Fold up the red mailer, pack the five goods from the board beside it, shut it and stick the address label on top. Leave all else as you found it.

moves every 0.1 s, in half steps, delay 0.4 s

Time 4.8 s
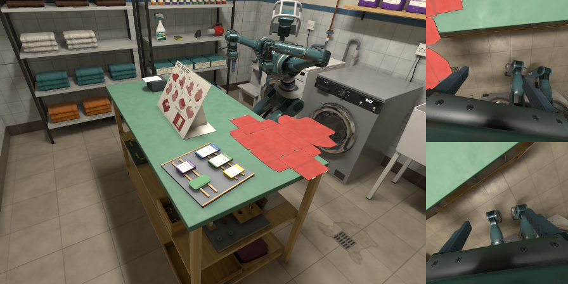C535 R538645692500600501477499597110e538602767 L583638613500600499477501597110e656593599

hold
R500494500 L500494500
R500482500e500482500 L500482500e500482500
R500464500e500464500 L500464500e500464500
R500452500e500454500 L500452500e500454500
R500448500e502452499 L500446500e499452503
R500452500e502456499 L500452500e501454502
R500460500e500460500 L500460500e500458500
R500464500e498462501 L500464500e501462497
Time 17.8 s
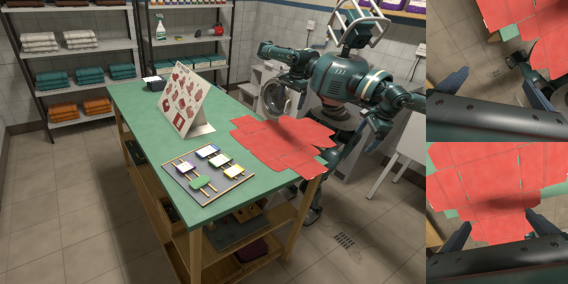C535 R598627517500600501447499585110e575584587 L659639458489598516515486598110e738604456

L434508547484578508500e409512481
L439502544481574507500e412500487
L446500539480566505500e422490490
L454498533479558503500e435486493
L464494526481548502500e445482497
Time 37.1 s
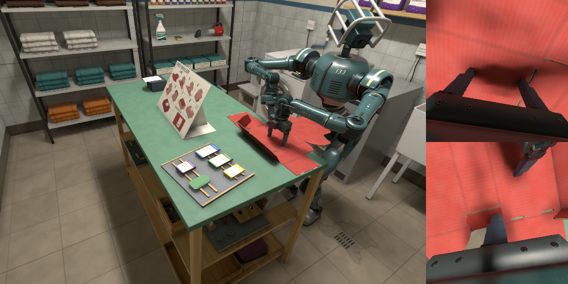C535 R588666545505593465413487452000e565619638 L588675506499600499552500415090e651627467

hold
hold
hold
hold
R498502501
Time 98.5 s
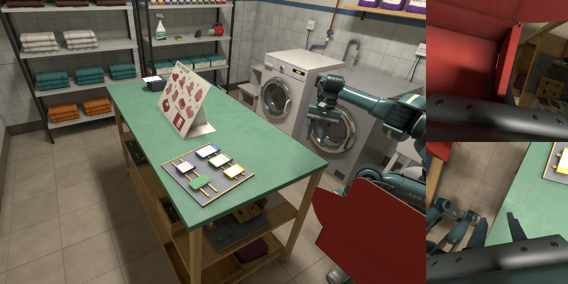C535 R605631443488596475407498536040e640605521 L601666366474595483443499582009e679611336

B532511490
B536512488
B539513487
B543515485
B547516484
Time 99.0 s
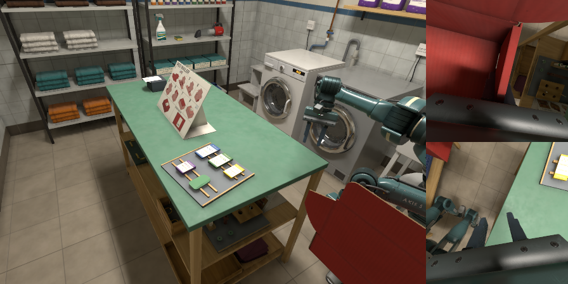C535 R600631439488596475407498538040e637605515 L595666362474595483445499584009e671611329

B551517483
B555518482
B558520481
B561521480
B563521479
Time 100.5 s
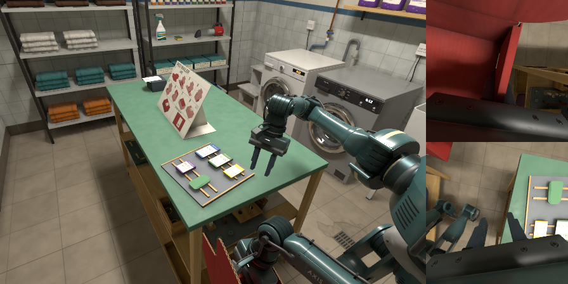C535 R542631394483596479418498557040e594605462 L520666320471595489464499593009e589611273

B569523477
B568523477
B567522478
B565521478
B562520479
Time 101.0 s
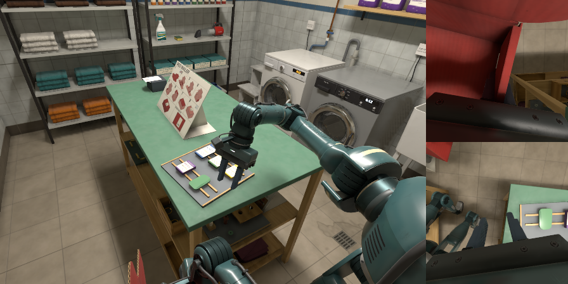C535 R515631380481596480423498564040e573605442 L487666308470595492473499596009e551611255

B559520480
B556519481
B553518482
B549517484
B545516485
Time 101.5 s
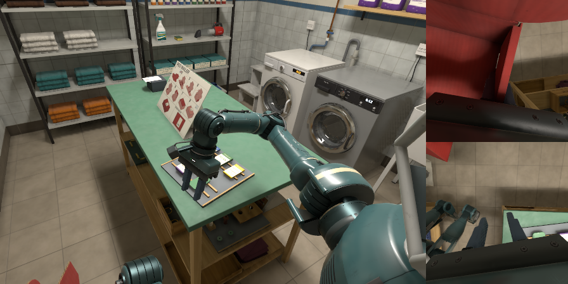C535 R489631369480596482429498570040e553605426 L455666299470595495481499598009e515611241

B542514486
B538512487
B533511489
B528510491
B524509492
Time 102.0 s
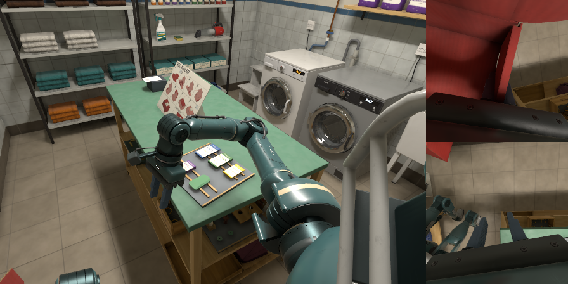C535 R468631361479596483433498574040e535605414 L430666294469595497487499599009e486611232

B519507493
B515505495
B510503497
hold
B502501498
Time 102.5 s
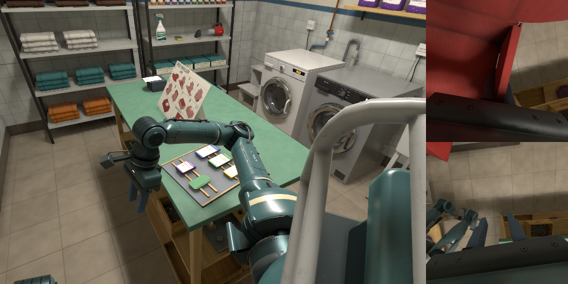C535 R455631357478596484436498577040e524605408 L414666292469595498491499600009e468611228

B505501495
B510501491
B516502486
B521503481
B525504477
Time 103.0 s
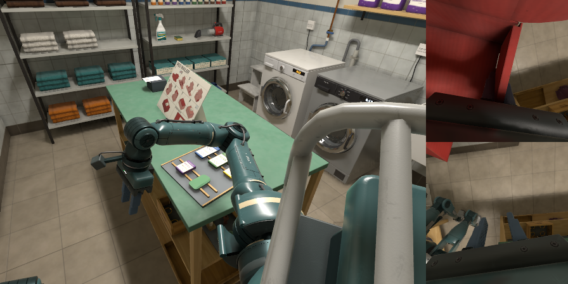C535 R452631357478596484437498578040e521605406 L410666292469595498492499600009e463611227

B529504473
B534504468
B539505464
B543505461
B547506457
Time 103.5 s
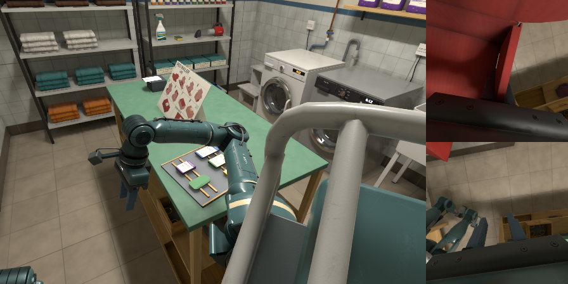C535 R448631360477596486442498581040e520605406 L403666298469595500498499600009e451611230

B550506453
B554506450
B557506447
B560506444
B563506441
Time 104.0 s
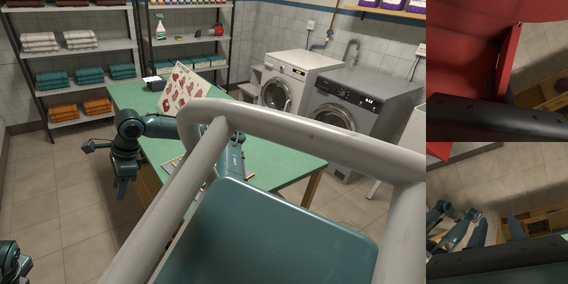C535 R440630369475596489453498588040e517605405 L386666314469595504512499599009e425611240

B566507439
B569507437
B571507435
B572507433
B573507431
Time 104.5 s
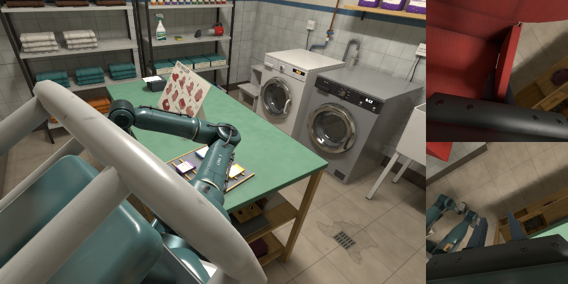C535 R431630383473596494470498595040e514605404 L369666338470595510529499596009e390611261

B574507431
B575507431
B576507430
B576507429
B576507429
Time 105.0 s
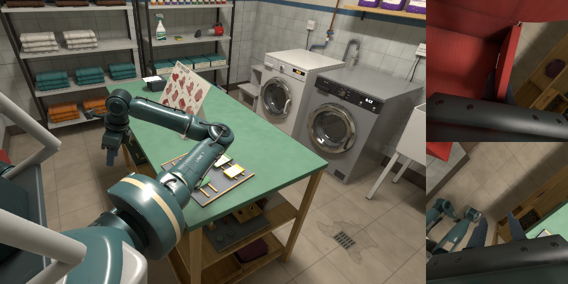C535 R423630406473596501496498600040e509605404 L351666379474595517554499584009e354611296

B575507430
B574507432
B573507433
B571507434
B570507435
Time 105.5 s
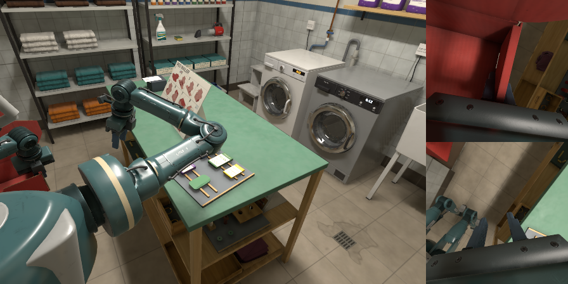C535 R422631430474596508523498597040e504605406 L345666423479595523574499568009e326611342

B568507437
B565506440
B562506443
B559506445
B556506448
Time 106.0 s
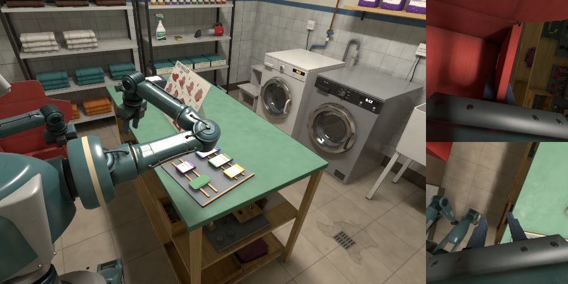C535 R425631450476596514544498590040e499605408 L349666461485595527587499549009e311611390

B553506451
B549506455
B545506458
B540505462
B536504466
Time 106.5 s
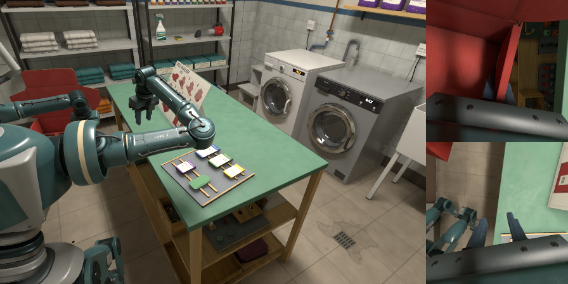C535 R434631470480596519564498577040e496605412 L362666498492595530596499527009e309611434

B532504470
B528504474
B523504478
B518503483
B514502487
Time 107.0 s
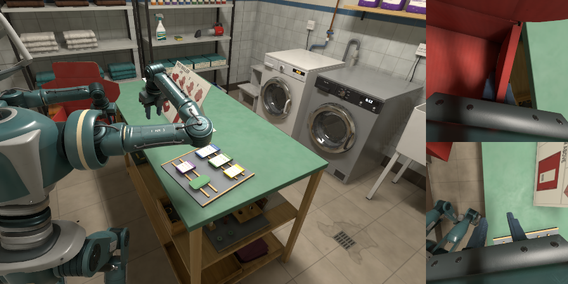C535 R441631481483596521574498567040e495605414 L374666519496595531599499514009e313611465

B509501492
hold
hold
hold
hold
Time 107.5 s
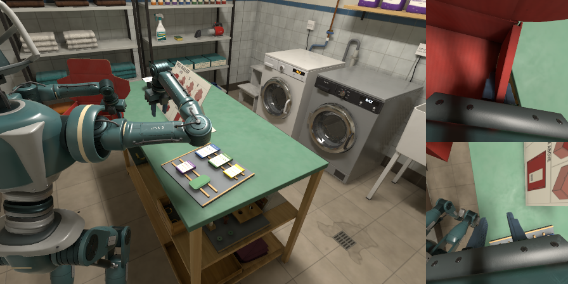C535 R446631487485596523580498561040e494605416 L383666530499595531600499505009e316611480

hold
B500501498
B501503492
B503507483
B505512473
B506516463
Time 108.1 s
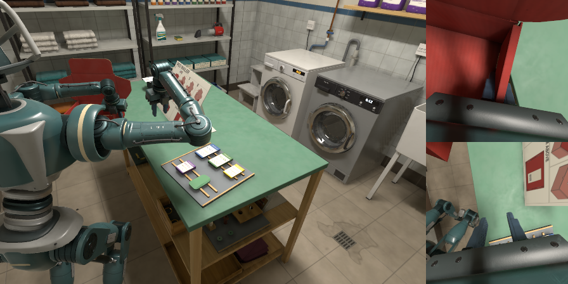C535 R447631487485596523580498560040e494605416 L383666531499595531600499504009e317611481

B507520454
B509523446
B510526439
B511529433
B513531428
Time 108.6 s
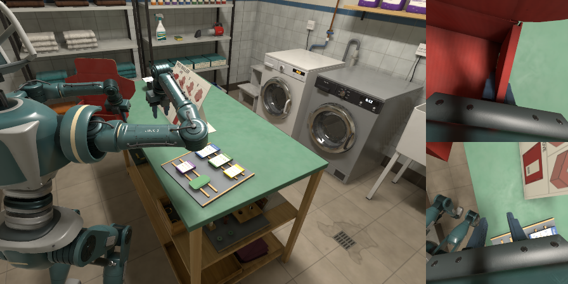C535 R449631482487596524584498554040e490605407 L389666530502595531600499497009e319611485

B514532424
B514533421
B514534419
B514535418
B515535418
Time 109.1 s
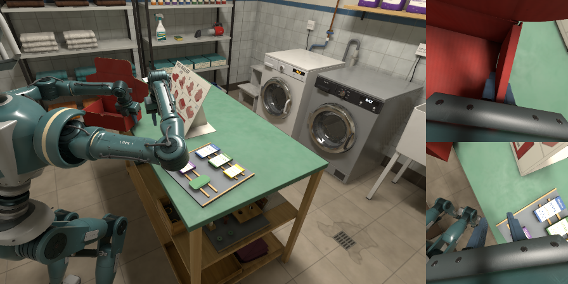C535 R452631465493596527594498533040e476605382 L406666526509595530596499474009e327611498

B514534420
B514532424
B513531428
B512529433
B510526439
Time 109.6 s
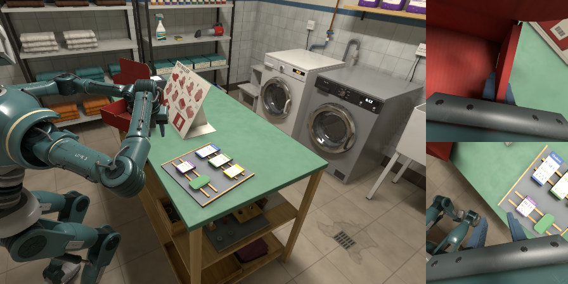C535 R452631444500596527600498506040e449605357 L423666516516595526586499449009e341611512

B509522446
B507519454
B506516463
B504512472
B503508482
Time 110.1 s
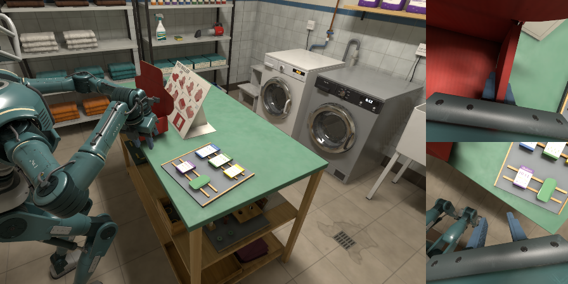C535 R445631424508596526597498477040e420605342 L438666501523595520567499426009e357611520

B501504492
hold
hold
hold
hold
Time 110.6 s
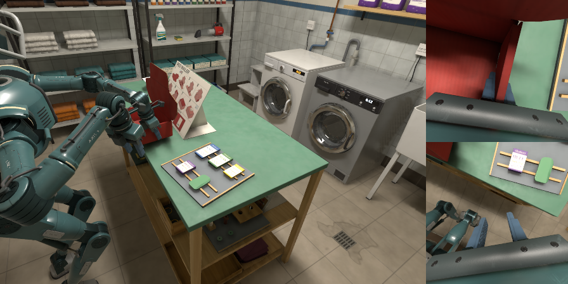C535 R440631416511596525594498465040e405605337 L443666492526595517557499418009e365611522

L497522504
L494544505
L495546504
L498530501
L499516498
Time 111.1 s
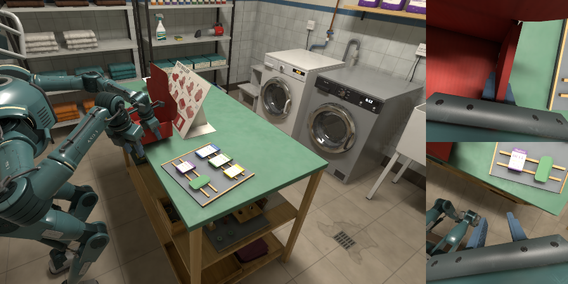C535 R440631415511596525594498465040e405605337 L443666492526595517557499418009e365611522

hold
hold
R502500499500500500537 L499516498499500498531
hold
R501500502 L498516501500500500500
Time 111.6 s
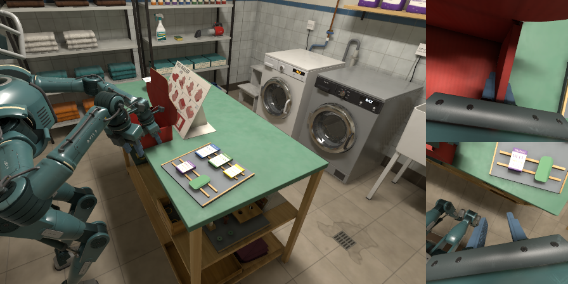C535 R440630415512596525594498465040e405605338 L442673493526595518557500418009e364615522

L498514501
hold
hold
L500490500
L500446500
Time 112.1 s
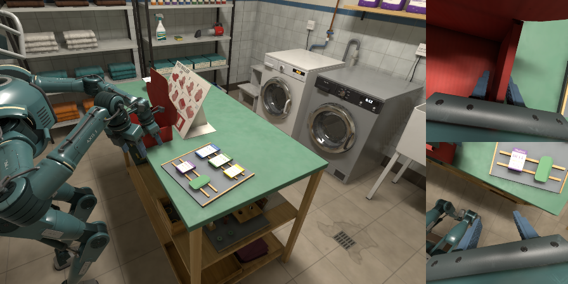C535 R440630415512596525594498465069e405605337 L442673493526595517557499418037e364615523

L503404501e503444505
L500388500
R511502508500502500500 L485398511500504500500
R527506525500506500500 L464414531500508500500
R543510544500510500500 L439434553501514502500
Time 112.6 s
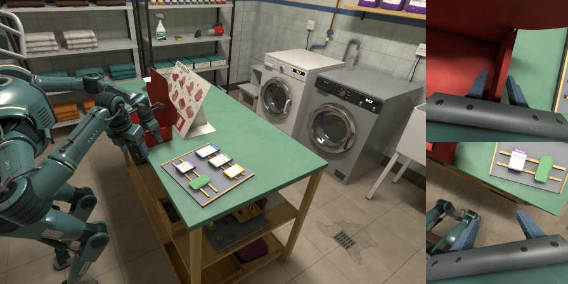C535 R440631416511596525594498465077e405605338 L442666493526595517557499418040e364613523

R557514559500514500500 L418456570501518502500e436480597
R568516567501516502500 L406472578501520502500e420488602
R571516570501518502500 L402474582501522502500e408496599
R571516570500518500500 L400474583500522504500e401498589
R570514568499518498500 L399476581500522504500e396500579
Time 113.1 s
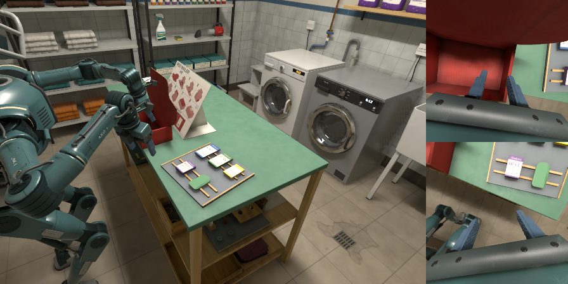C535 R447632422513596524592498460077e410604342 L433642501527595516551500414040e359601533

R570516568500518500500 L401476580502522504500e390500568
R570516568500518500500 L401476580501522502500e385502557
R571516570502516499500 L401476580499522503500e383506547
R570516568502516499500 L399474581500522504500e378502536
R570514568500518500500 L399474581502522504500
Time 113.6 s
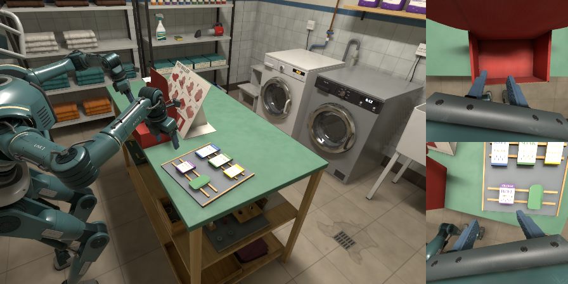C535 R465636440515597521584499446077e424600360 L407635523529595511533500406040e335599558

R570516568500518500500 L401476580502522504500
R571514570499518498500e512496609 L402474582499522503500
R573516569499516498500e502496621 L402474582499522503500
R554510554502512499500 L422480564501518502500
R525506526 L461492530
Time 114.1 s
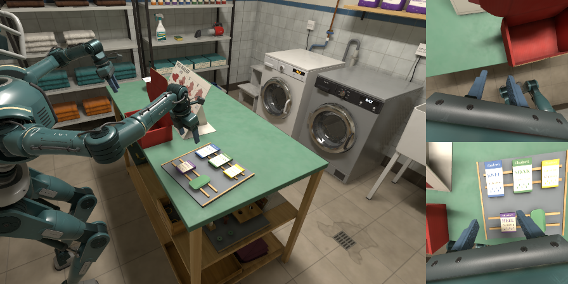C535 R484641459517597519574500433077e433599383 L381628544529595506513502401040e303599570

R509500505501502497500 L492498506
hold
hold
hold
R506530504500502500500
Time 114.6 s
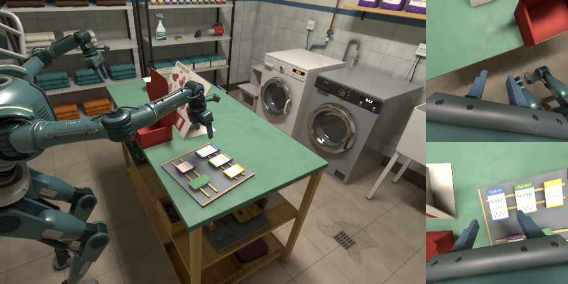C535 R497644472518597517567501426077e434599408 L363623559529596502499502400040e280601570

R513562509
R516578515
R516574515
R512570512
R511564508
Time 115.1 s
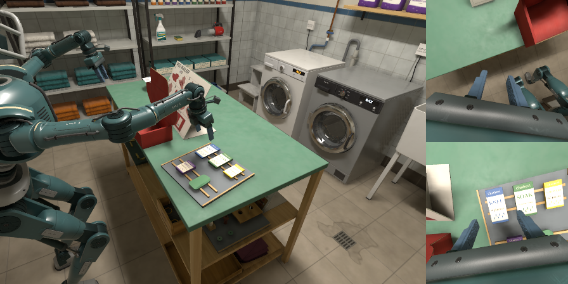C535 R497645472520597517567500425077e434600408 L363623559528596502499502400040e280601570

R505556506
R503544501
R500524500
R500508500
R500500500
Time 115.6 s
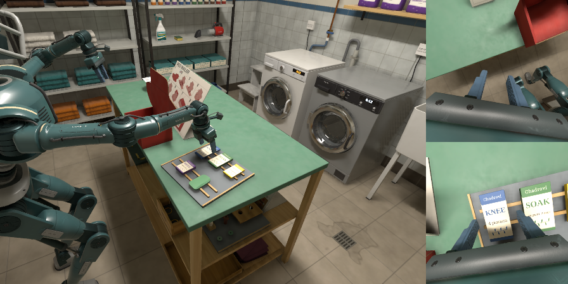C535 R501665475519597517567500425077e433610417 L363623559528596502499502400040e280601570

hold
R500500500500502500473
hold
R500500500
hold
hold
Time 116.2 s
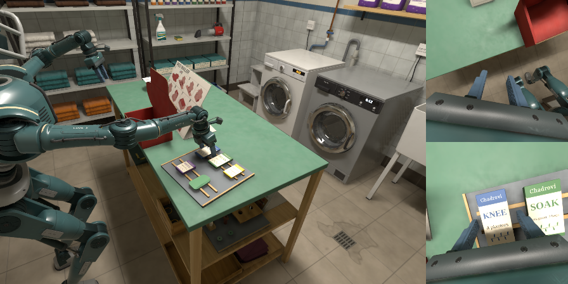C535 R501671475519597517567500425077e433613418 L363623559528596502499502400040e280601570

hold
hold
R500500500500500500494
hold
hold
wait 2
